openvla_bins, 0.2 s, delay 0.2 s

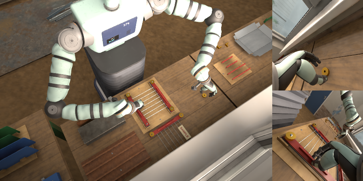R 7 101 1024, 1 42 91, 86 -47 21, 1, tips 12 31 104, 21 43 105, 5 44 104. L 408 17 1059, -1 43 90, -95 -29 13, 38, tips 13 -14 104, 21 -65 106, 5 -65 105. Base. Camera 1001, 0 -43 -90

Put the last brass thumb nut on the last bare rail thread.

128 128 128 128 128 128 0 128 128 128 128 128 128 128 128 128 128 128 128 128 128 128 122 128 128 128 128 128 128 128 128 128 128 128 128
